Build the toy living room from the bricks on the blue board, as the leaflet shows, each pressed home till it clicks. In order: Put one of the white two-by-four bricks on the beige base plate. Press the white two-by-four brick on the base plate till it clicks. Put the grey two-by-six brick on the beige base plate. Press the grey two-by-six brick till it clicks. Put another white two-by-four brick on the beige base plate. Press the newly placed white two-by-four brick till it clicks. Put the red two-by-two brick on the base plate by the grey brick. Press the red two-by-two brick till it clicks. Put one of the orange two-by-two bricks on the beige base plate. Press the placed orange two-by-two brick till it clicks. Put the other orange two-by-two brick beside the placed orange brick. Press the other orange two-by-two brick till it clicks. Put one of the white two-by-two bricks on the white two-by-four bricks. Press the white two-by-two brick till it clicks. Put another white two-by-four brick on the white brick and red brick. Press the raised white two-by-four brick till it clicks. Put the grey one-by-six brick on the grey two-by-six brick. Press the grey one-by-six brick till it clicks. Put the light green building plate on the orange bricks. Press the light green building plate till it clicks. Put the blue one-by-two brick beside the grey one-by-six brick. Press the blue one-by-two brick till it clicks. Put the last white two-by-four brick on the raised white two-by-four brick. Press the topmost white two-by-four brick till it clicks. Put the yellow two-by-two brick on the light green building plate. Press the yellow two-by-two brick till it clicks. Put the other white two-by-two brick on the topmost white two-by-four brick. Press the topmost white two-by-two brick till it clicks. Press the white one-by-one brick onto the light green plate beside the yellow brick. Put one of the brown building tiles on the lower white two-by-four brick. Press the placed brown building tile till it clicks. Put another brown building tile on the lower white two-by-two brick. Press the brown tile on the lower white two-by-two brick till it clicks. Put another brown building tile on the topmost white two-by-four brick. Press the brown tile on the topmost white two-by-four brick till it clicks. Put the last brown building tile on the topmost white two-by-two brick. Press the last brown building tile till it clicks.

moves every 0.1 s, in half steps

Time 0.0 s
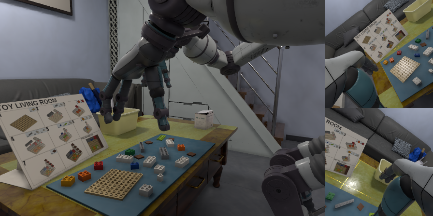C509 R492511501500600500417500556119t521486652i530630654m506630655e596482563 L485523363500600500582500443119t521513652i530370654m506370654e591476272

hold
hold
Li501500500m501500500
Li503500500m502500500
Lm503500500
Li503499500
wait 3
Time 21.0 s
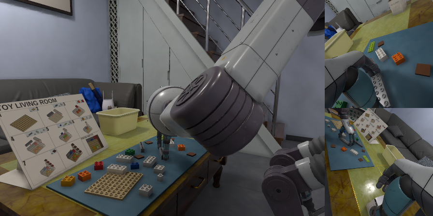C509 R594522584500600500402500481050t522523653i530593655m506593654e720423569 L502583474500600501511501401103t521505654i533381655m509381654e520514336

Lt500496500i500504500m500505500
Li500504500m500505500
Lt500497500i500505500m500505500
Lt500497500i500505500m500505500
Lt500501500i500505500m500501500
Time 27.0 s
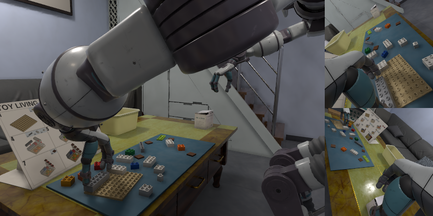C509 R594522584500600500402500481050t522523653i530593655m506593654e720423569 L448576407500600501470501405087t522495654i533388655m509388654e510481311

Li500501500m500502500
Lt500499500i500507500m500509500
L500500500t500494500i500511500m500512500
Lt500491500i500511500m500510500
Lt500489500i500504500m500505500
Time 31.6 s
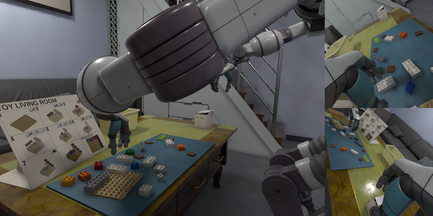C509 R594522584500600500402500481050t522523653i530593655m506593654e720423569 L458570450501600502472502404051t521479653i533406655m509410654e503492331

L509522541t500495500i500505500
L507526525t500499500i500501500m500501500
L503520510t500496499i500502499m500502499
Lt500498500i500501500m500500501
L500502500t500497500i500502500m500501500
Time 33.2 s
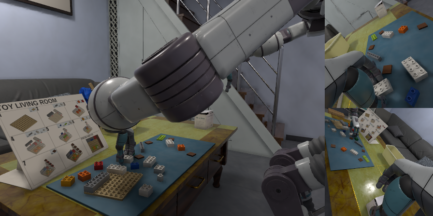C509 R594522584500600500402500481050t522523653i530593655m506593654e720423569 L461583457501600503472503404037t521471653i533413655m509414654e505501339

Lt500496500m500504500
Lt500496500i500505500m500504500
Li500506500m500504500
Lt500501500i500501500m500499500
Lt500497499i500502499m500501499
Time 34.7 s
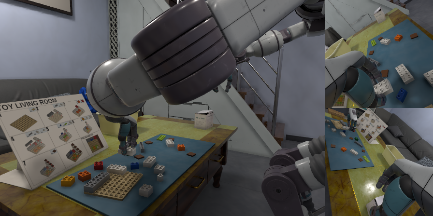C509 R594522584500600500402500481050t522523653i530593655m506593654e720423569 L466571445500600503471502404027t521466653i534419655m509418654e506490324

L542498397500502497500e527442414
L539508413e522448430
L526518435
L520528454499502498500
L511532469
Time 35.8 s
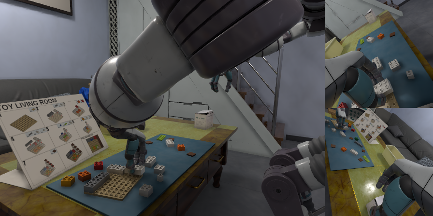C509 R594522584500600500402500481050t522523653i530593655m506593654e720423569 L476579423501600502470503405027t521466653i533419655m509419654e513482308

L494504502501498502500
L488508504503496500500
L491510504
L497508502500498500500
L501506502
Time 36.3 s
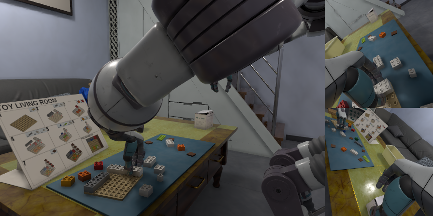C509 R594522584500600500402500481050t522523653i530593655m506593654e720423569 L475580424501600503472503404027t521466653i533419655m509419654e514483309

L500506500
L502504499
L504504499
L502504503
L499504506
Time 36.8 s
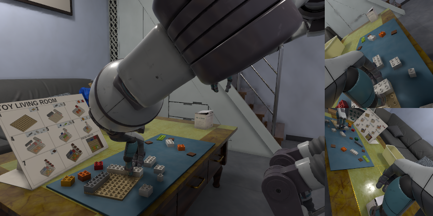C509 R594522584500600500402500481050t522523653i530593655m506593654e720423569 L475581424500600503472503404027t521467653i533420655m509419654e514483309

L497504502
L495504496
L498504494
L500504493t501493499i500503499m500502499
L500504497t500498500i500502500m500501500
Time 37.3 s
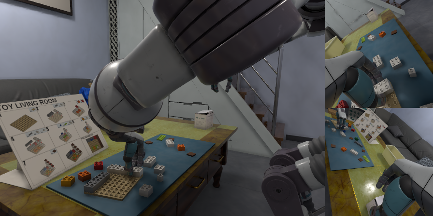C509 R594522584500600500402500481050t522523653i530593655m506593654e720423569 L474581424501600503472503404028t522466653i534419655m509418654e514483309

L500504500t500501500i500501500m500501500
L500502503t500502500i500501500m500501500
L500498500t500502500i500500499m500500499
L500484497500502500500i500499500m500499500
L502472496500504500500t500499500i499500500m500500499
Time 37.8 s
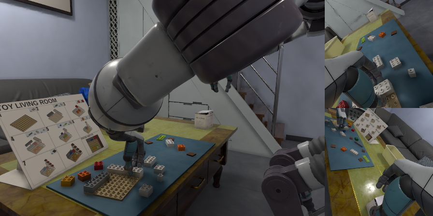C509 R594522584500600500402500481050t522523653i530593655m506593654e720423569 L475579424501600503471503404031t521469653i534418655m510417654e514483308

L502470499m500501500
L502480499t500498500i500500499m500501500
Lt500498500i500499500m500500501
L500498500
Li500499500
Lt500497500i500504500m500504500
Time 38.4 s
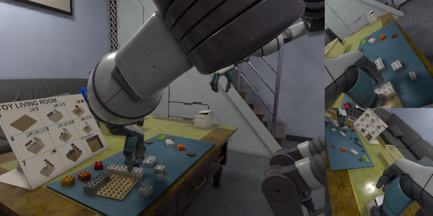C509 R594522584500600500402500481050t522523653i530593655m506593654e720423569 L475576424501600503470503405029t522467653i533417655m510418655e513481307

Lt500495500i500506500m500506500
L500498500
Lt500496500i500505500m500504500
Lt500496500
Lt500498499i500503499m499502499
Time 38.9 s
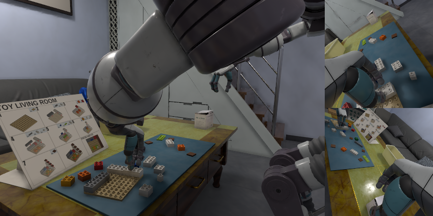C509 R594522584500600500402500481050t522523653i530593655m506593654e720423569 L475575424501600503470503405016t522461653i533425655m509425655e513480307

Lt499500500i500501500m500501500
Lt499500500i500501500m500501500
L500502500t500496499i500502499m500502499
Lt500499500i501500500m499500500
L500504500t500499500i500499500m500499500
L500506500
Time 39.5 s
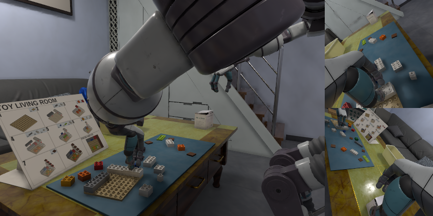C509 R594522584500600500402500481050t522523653i530593655m506593654e720423569 L475576424501600503470503405012t521459653i534426655m509426654e513481307

L500510500
L500512500
L502512499
L502516499
L502520499m500500501
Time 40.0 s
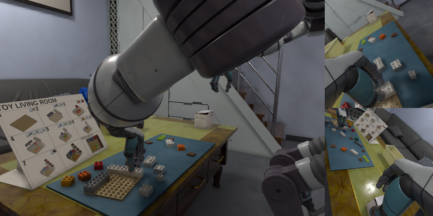C509 R594522584500600500402500481050t522523653i530593655m506593654e720423569 L475577424500600504470504405013t521459653i533425655m509425654e514482308

L503524498i500501500
L503528498t501496499i500502499m500501500
L505532496t501495499i500503499
L505534496m500501500
L505538496
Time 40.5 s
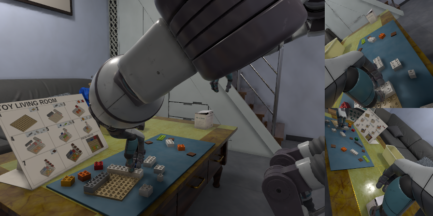C509 R595522584500600500402500481050t522523653i530593655m506593654e720423569 L475578424500600504470503405012t521459653i534426654m509426653e514482308

L505540496e500512510
hold
hold
hold
hold
L502520496
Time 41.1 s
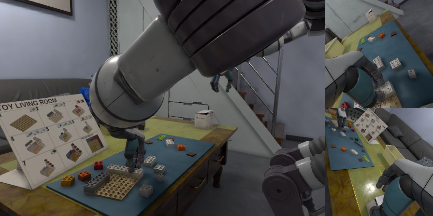C509 R595522584500600500402500481050t522523653i530593655m506593654e720423569 L475578424499600503470503405012t521459652i534426654m509426653e513482308

L499502498t501497500i500501500m500500501
L496482501500498497500t501500500i500499500m500499501
L490466503499494498500t501503500i500497500m500497501
L471458512500488500500t500508501i500493501m500493501
L450464520500478500500t500511501i500490501m500490501
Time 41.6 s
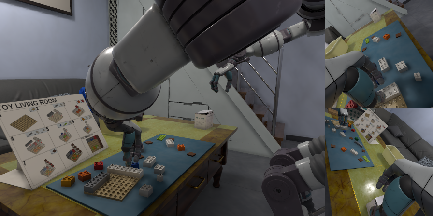C509 R594522584500600500402500481050t522523653i530593655m506593654e720423569 L471572425500600503476503403021t521462653i534422655m509421654e512479307

L423474531500466500500t500512500i500489500m500489500
L402484537500456500500t500512500i500488500m500489500
L391494542500452500500m500492500e477522543
L393502544500452500500i500495500
L409506536501458502500
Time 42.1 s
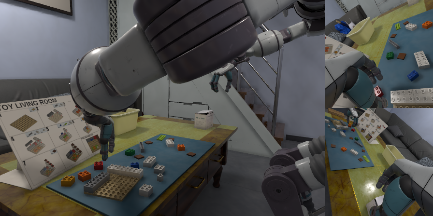C509 R594522584500600500402500481050t522523653i530593655m506593654e720423569 L446570434501600502514502401047t521476653i534408655m509408655e507484316

L431512528501468502500
L455522517500480503500
L474528509500488503500
L490522503
L497508502
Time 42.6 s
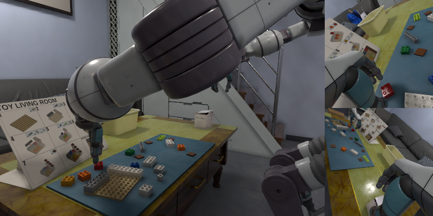C509 R594522584500600500402500481050t522523653i530593655m506593654e720423569 L438574438500600502527502404048t521476653i534408655m509408655e506489323

hold
hold
hold
L504512505
L507524510500498500500t500497500i500502500m500502500
L510534510t500496500
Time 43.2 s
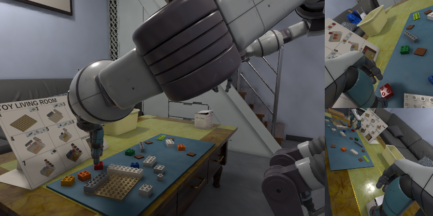C509 R594522584500600500402500481050t522523653i530593655m506593654e720423569 L439576439500600502527502404047t521476653i534408655m509408655e506491324

L505534506t500493499i500503499m500503499
L502532503t500499500i500501500m500501500
L501526502t500497500i500502500m500502500
L500516500t500501500i500500501m500501500
Lt500497500i500504500m500504500
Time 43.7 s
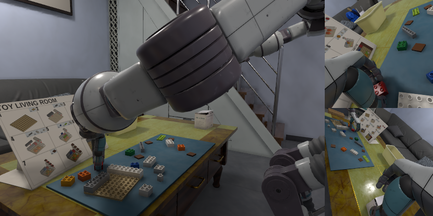C509 R594522584500600500402500481050t522523653i530593655m506593654e720423569 L439583440500600502528502404039t521471653i534411655m509411655e507494327

Lt500496500i500505500m500505500
Li500506500m500505500
Lt500496500i500506500m500505500
Lt500496500i500506500m500505500
Lt500501500i500501500m500505500
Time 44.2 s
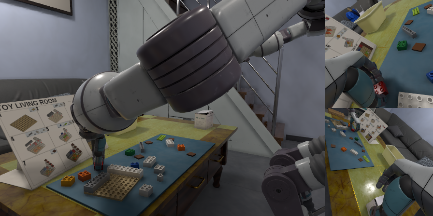C509 R594522584500600500402500481050t522523653i530593655m506593654e720423569 L439583440500600502528502404029t521467653i534418655m509417655e507494327

Lt500498499i500502499m500501499
Lt501493499i499503499m500501499
L502498499t501489498i499504499m500502499
L500484500m500503499
L500468497500498500500t500490498i500506499m500505499
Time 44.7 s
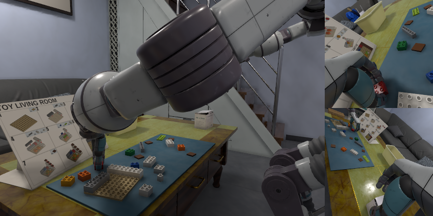C509 R594522584500600500402500481050t522523653i530593655m506593654e720423569 L439583440500600502528502404028t522466653i533418655m509418655e507494326

L504454492500490500500
L512450486500478500500
L520456477500462500500t501491498m499505498e526486452
L524466469500448500500e542504450
L529482463500442500500
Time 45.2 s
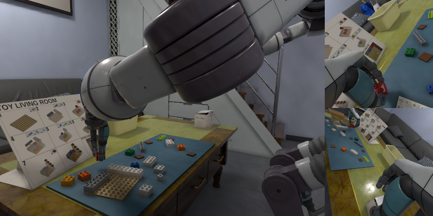C509 R594522584500600500402500481050t522523653i530593655m506593654e720423569 L443572435499600502550502414027t521466653i534419655m509418655e512490317

L528490464500440500500
L529496465500440500500
L529500465500440503500
L528506464498440501500
L526512465498444501500
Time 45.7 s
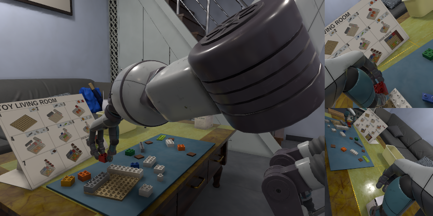C509 R594522584500600500402500481050t522523653i530593655m506593654e720423569 L450570426498600502587503450027t521466653i534419655m509419654e525498310

L521520474498458501500
L513526485498474501500
L505520494
L503512498497496500500
hold
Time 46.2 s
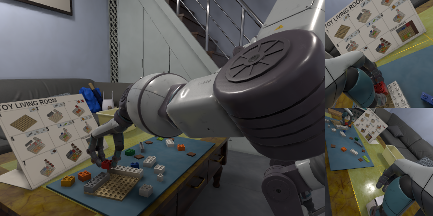C509 R594522584500600500402500481050t522523653i530593655m506593654e720423569 L453574422497600502595503470027t521466653i534419655m509419654e532505311

hold
hold
L502502499503500498500
L500508497509500496500
L501510494515500493500
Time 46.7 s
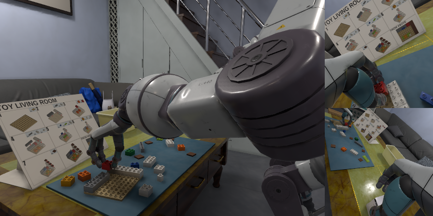C509 R594522584500600500402500481050t522523653i530593655m506593654e720423569 L453575422500600505596502470027t521466653i534419655m509419654e532505310

L499510496516500495500
L499508496514500495500
L500508497508500497500
L499506498
L499504496
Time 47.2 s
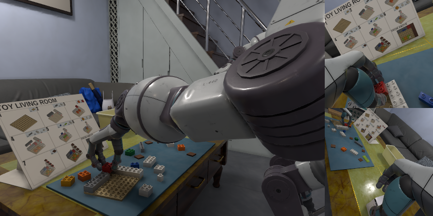C509 R594522584500600500402500481050t522523653i530593655m506593654e720423569 L453577422502599513596502471027t521466653i534419655m509419654e534504308

L498504494498500501500
L499504498492500503500
L501508504486500505500
L503510508484500505500
L503510508486500505500
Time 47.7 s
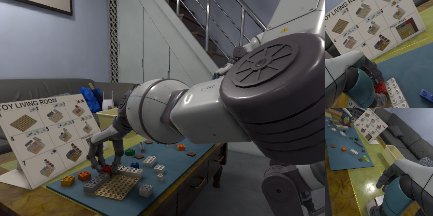C509 R594522584500600500402500481050t522523653i530593655m506593654e720423569 L453579421499600504596502470027t521466653i534419655m509419654e534506310

L502510506492500503500
L501510502496500501500
L500506500
hold
hold
L500506500
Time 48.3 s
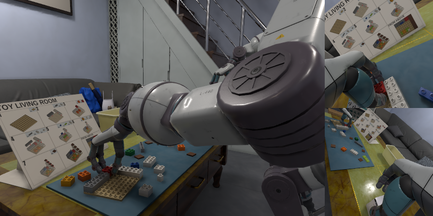C509 R594522584500600500402500481050t522523653i530593655m506593654e720423569 L453580422498600501596502470027t521466653i534419655m509419654e534508312

L500508500
L502508503
L501504504
L498504501t502490498m500504499
L496504498
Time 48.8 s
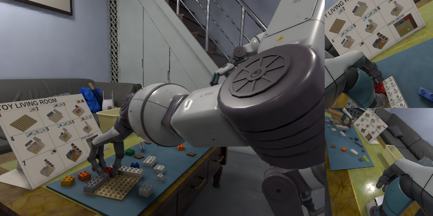C509 R594522584500600500402500481050t522523653i530593655m506593654e720423569 L453581422498600501596502470027t521466653i534419655m509419654e534508313

L499504496
L501504494
L506504498
L507504502t501492498i499504499m500503499
L504504502t500498500i499502500m500501500
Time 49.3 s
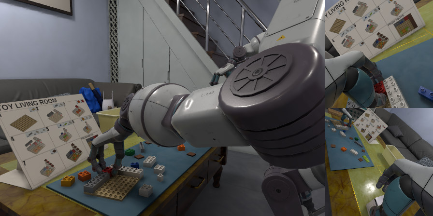C509 R594522584500600500402500481050t522523653i530593655m506593654e720423569 L453581422498600501595502470027t522466653i534418655m509418655e534508313

L498504501t500501500i500501500m500501500
Lt500502500i501500500m500500499
L500500500i500499500m500499500e493494498
L502484499498502501500t500501500
L503470500t501500500
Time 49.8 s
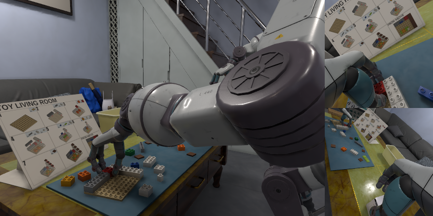C509 R594522584500600500402500481050t522523653i530593655m506593654e720423569 L453581422498600501595502470031t521468653i534417655m509417655e533507312

L501468502498502501500i500501499m500501500
L500480500t500499500i500500499
L500490500
Lt500499500
Lt500499500
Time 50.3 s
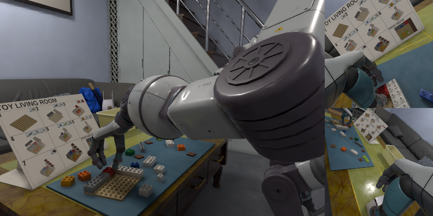C509 R594522584500600500402500481050t522523653i530593655m506593654e720423569 L453576422498600500595502469030t522467653i534417654m509417655e532505311

Lt500498500i500501500m500502500
Lt500495500i500505500m500506500
hold
Lt500495500i500505500m500506500
Lt500496500i500505500
Lt499500500i499500500m500501500
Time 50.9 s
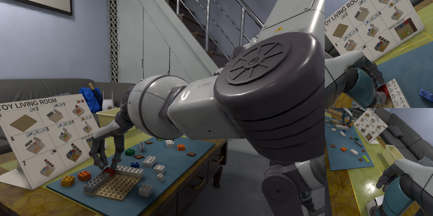C509 R594522584500600500402500481050t522523653i530593655m506593654e720423569 L453576422498600500595502469017t522461653i534423655m509425655e532505311

Lt500496499i499502500m500503499
Lt500499500i500501500m500501500
Lt500498500i500501500
Lt500496499i500502499m500502499
L500502500t500499500i500501500m500499500
L500504500
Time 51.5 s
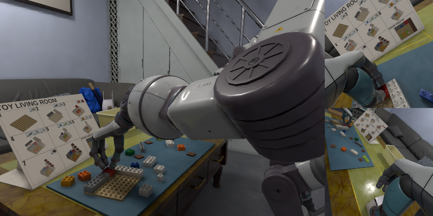C509 R594522584500600500402500481050t522523653i530593655m506593654e720423569 L453576422498600500595502469011t522457653i533426654m509427654e532505311

L500508500
L500510500
L502514499
L503518500
L504522499
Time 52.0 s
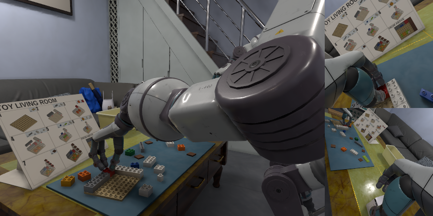C509 R594522584500600500402500481050t522523653i530593655m506593654e720423569 L453577422497600500595503469012t522458653i534426655m509426653e533506312

L506524498
L508528497m500499502
L508534497
L508536497
hold
